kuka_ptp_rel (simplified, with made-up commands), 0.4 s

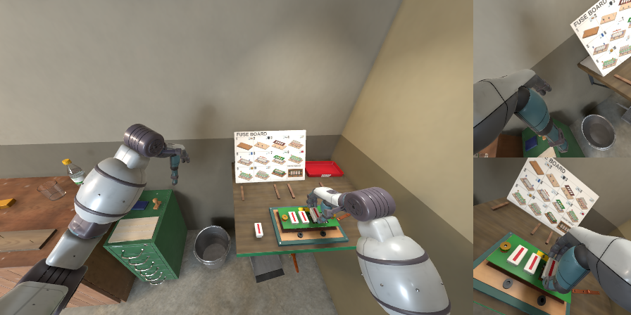R joints 14 28 2 128 28 -88 8, 554 -297 100, 3 0 -100, 99 14 3, 49, tips 22 23 153, 33 92 155, 9 92 154. L joints 37 37 -12 119 33 -96 26, 649 298 210, 0 0 -100, -100 0 0, 119, tips 21 13 152, 30 -130 154, 6 -130 154. Torso joints 550. Base. Camera 140 7 683, 79 6 -61, 8 -100 0

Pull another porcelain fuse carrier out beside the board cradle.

R: PTP_REL {A1 0.96, A2 3.16, A3 6.13, A4 0.14, A5 6.59, A6 -3.40, A7 -2.17}
R: GRIP(33.7)
L: PTP_REL {A1 0.24, A2 0.01, A3 0.03, A4 0.24, A5 0.02, A6 -0.22, A7 0.09}
SET_torso({t1 -1.0})
